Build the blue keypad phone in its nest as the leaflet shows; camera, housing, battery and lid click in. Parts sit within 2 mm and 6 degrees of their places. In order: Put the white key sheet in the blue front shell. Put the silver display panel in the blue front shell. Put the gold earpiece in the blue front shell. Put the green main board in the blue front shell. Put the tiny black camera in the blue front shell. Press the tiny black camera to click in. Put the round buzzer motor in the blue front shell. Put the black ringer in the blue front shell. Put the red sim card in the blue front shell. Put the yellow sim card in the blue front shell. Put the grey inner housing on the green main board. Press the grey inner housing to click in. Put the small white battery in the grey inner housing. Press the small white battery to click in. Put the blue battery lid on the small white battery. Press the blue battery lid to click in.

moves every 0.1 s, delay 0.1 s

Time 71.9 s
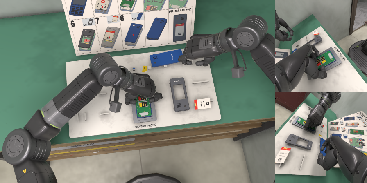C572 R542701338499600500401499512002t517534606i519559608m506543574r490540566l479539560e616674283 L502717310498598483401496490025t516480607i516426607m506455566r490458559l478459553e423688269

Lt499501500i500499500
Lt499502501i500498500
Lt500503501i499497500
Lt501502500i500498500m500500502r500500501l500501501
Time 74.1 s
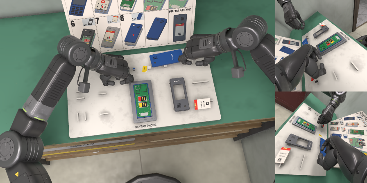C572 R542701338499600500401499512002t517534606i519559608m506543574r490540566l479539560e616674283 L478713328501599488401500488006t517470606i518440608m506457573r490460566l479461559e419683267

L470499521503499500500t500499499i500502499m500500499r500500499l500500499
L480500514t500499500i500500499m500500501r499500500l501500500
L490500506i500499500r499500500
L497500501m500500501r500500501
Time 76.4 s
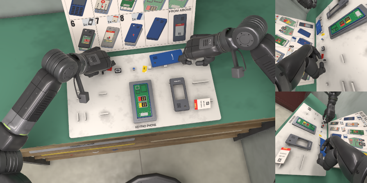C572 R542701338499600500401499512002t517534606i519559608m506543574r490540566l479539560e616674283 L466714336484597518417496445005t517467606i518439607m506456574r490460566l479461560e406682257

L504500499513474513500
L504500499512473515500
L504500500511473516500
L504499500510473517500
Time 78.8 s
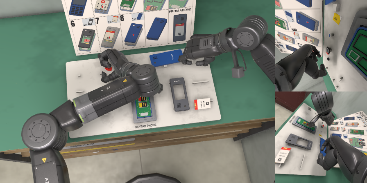C572 R542701338499600500401499512002t517534606i519559608m506543574r490540566l479539560e616674283 L467710337423563493502490400017t517476606i517431608m506456574r490460566l479461560e437676276

L493479499501499488500
L492481499501499486500
L491483499502499484500
L491488498502499482500
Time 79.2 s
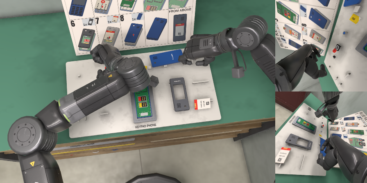C572 R542701338499600500401499512002t517534606i519559608m506543574r490540566l479539560e616674283 L465703337437577493501492400018t517476606i517430608m506456574r490460566l479461560e430674273

L490492498502499481500
L489496499502499481500
L489497499503499481500
L489498498503499481500
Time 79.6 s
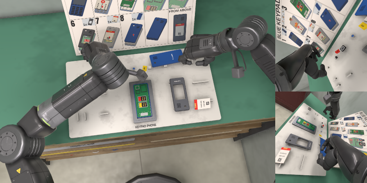C572 R542701338499600500401499512002t517534606i519559608m506543574r490540566l479539560e616674283 L462702337460592495501495400018t517476606i517430608m506456574r490460566l479461560e420677268

L490498498502499481500
L490498499502499483500e481508486
L491499499502499484500
L492498499502499486500
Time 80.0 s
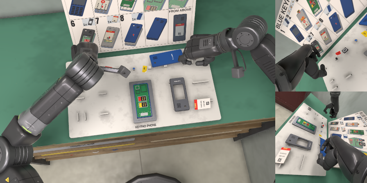C572 R542701338499600500401499512002t517534606i519559608m506543574r490540566l479539560e616674283 L459702337484599498501499400018t517476606i517430608m506456574r490460566l479461560e412681262

L493499499501499487500
L495499499501500490500
L497500498501500493500
L498499499
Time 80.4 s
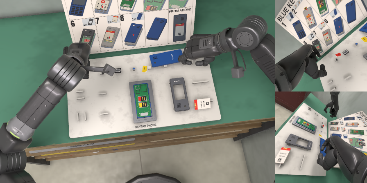C572 R542701338499600500401499512002t517534606i519559608m506543574r490540566l479539560e616674283 L457702336499600500502500400018t517476606i517430608m506456574r490460566l479461560e408684259

hold
hold
hold
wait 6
L504505499501498500500t500497500i500503500
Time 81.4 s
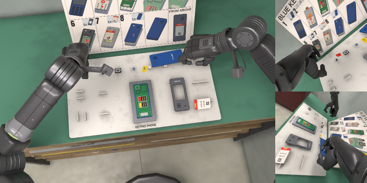C572 R542701338499600500401499512002t517534606i519559608m506543574r490540566l479539560e616674283 L457702337500600500502500400018t517476606i517430608m506456574r490460566l479461560e408685258

L508512499501496501500t500495500i500505500
L513516499502494502500
L516516499503492503500t500497500i501505500
L518516499504491503500i501505500
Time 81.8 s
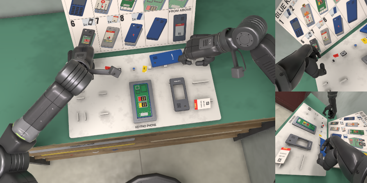C572 R542701338499600500401499512002t517534606i519559608m506543574r490540566l479539560e616674283 L462708337497600503510503401010t517471606i518436608m506456574r490460566l479461560e411688260

L518516499503491503500t500498500
L515514499502492503500t500498500i500502500
L512512499502493503500t500498500
L506509499t500499499i500503499m500500499r500500499l500500499
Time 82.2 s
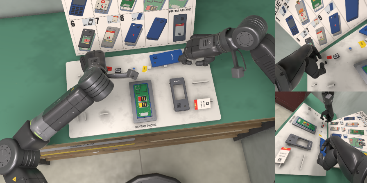C572 R542701338499600500401499512002t517534606i519559608m506543574r490540566l479539560e616674283 L468714337492600506522507403006t517468607i518439608m506456574r490460566l479461560e416691263

L502506499t500499500i499500500m500500501r500500501l499500500
L499502499t500499499i500501499m499500500r499500500
Lt500499500i500499500m500500501r500500501
L500499499l501500500
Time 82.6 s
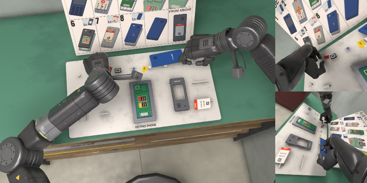C572 R542701338499600500401499512002t517534606i519559608m506543574r490540566l479539560e616674283 L469716337492600506523508403004t517467606i518440607m506457575r490460566l478461560e417692264

Ll501500500
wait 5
L499499499502497498500
L499499499505495497500e497501498
L499499498506494496500
L499498499506494496500
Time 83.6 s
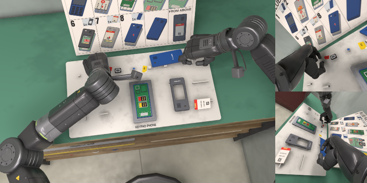C572 R542701338499600500401499512002t517534606i519559608m506543574r490540566l479539560e616674283 L469716337494599510527511404004t517467606i518439607m506457575r490460567l479461560e416692263

L499499499504495497500
hold
hold
L500499499
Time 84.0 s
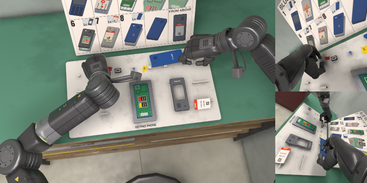C572 R542701338499600500401499512002t517534606i519559608m506543574r490540566l479539560e616674283 L468716337497599514533514407004t517467606i518439607m506457575r490460567l479461560e416694262

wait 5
L499502499
L498506499
L497508499
L498507499
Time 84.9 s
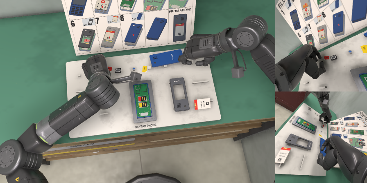C572 R542701338499600500401499512002t517534606i519559608m506543574r490540566l479539560e616674283 L468718337497599514533514407004t517467606i518439607m506457575r490460567l479461560e415695262

L499506499
L500504499
hold
hold
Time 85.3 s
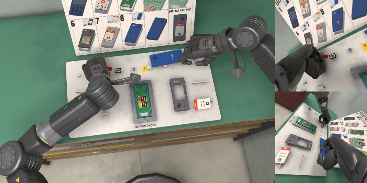C572 R542701338499600500401499512002t517534606i519559608m506543574r490540566l479539560e616674283 L468720337497599514533514407004t517467606i518439607m506457575r490460567l479461560e415696261

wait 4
L499496499t500506501i499494500
L499492499499500499500t500509501i499491500
L499487500495500499500t500508501
L500484500492500498500t500504499
